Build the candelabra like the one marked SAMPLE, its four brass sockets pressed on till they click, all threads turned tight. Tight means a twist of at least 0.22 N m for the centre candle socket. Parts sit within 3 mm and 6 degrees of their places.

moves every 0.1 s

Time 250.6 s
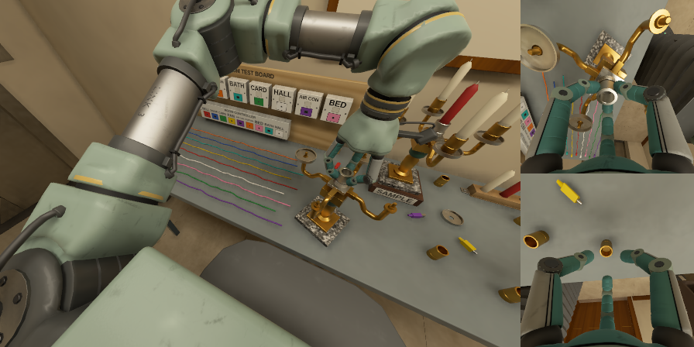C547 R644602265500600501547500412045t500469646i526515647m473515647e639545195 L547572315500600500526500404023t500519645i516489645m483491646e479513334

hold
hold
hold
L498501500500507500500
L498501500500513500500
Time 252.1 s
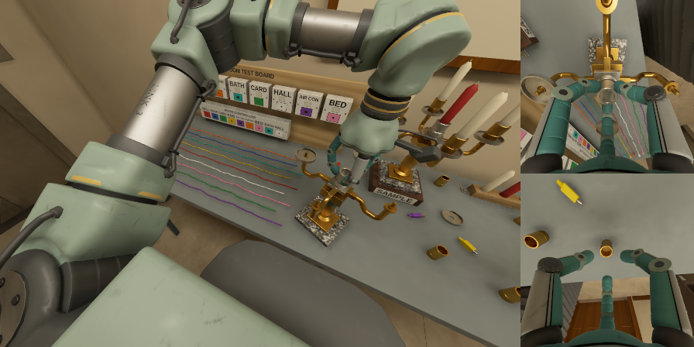C547 R644602265500600501547500412045t500469646i526515647m473515647e639545195 L547572315500600500468500405023t500519645i517490645m483490646e479511334

L498501500500522500500
L498501500500521500500t499466477
L498501500500515500500
L498501500500509500500
hold
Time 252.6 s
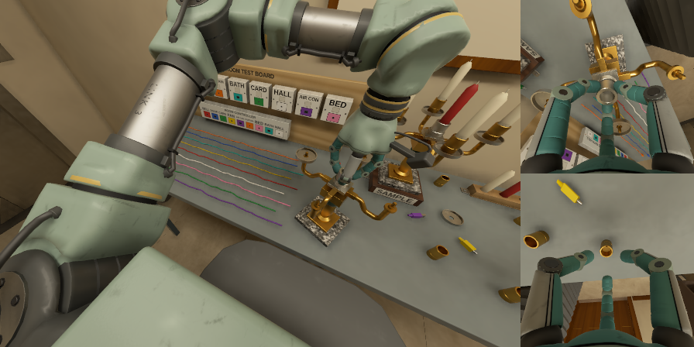C547 R644602265500600501547500412045t500469646i526515647m473515647e639545195 L547572315500600500447500415023t500519645i517490645m483490646e479511334

hold
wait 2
Lt500481491i478515486m525513485
Lt500499500i499500500m501500500
Lt500501500i501500500m499499500
Lt500503500i502499500m498499500
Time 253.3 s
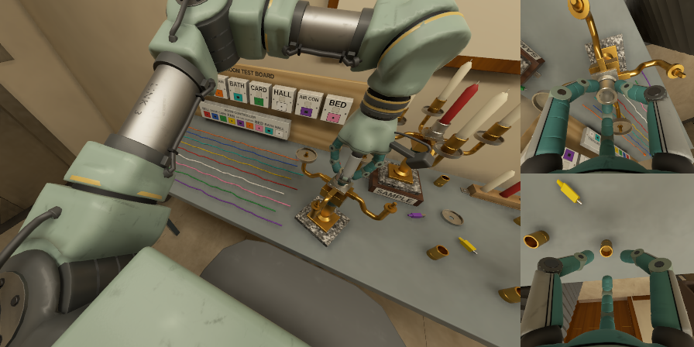C547 R644602265500600501547500412045t500469646i526515647m473515647e639545195 L547572315500600500446500416027t500521646i519489646m481489647e479511334

Lt500503500i502499500m498499500
Lt500506500i505498500m494497500
Lt500506500i506497500
Lt500504500i504498500
hold
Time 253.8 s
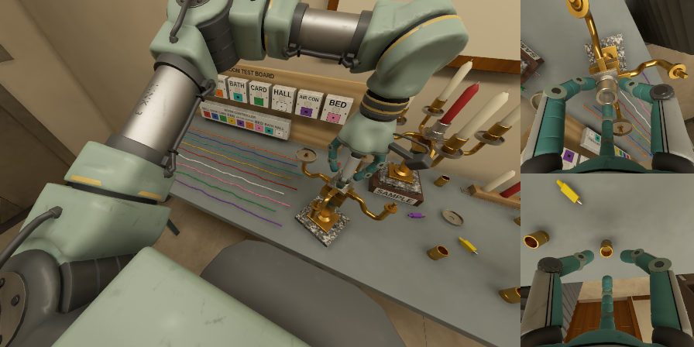C547 R644602265500600500547500412045t500469646i526515647m473515647e639545195 L547572315500600500445500416040t500528646i524486646m475486647e479511334

hold
L499499499500490500500i500500501
L499499499500472500500
L499499499500454500500
L498499499500444499500e502508503
L498499499500439499500
